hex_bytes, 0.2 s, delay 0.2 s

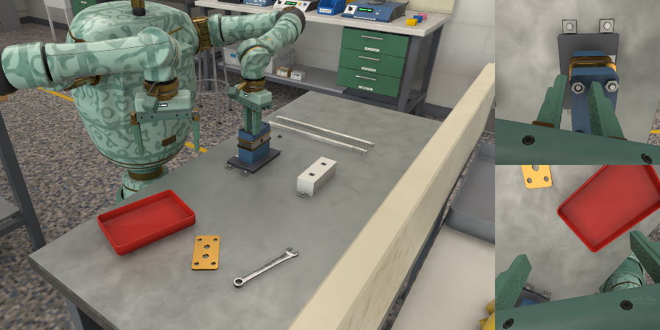R -173 415 772, 0 100 -1, -99 0 -16, 110. L 13 500 1042, -1 100 0, -63 -1 77, 25. Base. Camera 629, 0 51 86, 100 0 0

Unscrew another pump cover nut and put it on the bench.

8008008008008008000007F97FA8057F67FEDA2C53800800800
